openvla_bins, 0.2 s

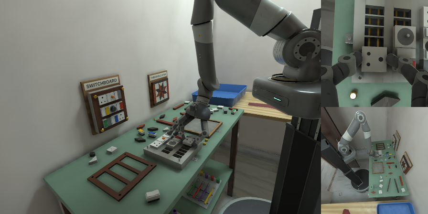R 138 150 780, -33 95 -3, -78 -25 58, 39, tips 0 -33 176, 30 95 176, 0 30 177, -30 96 175. Base. Camera 1291, -8 -94 -33

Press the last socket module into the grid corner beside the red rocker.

129 127 128 128 128 128 40 128 128 128 128 128 128 128 128 128 128 128 128 128 128 128
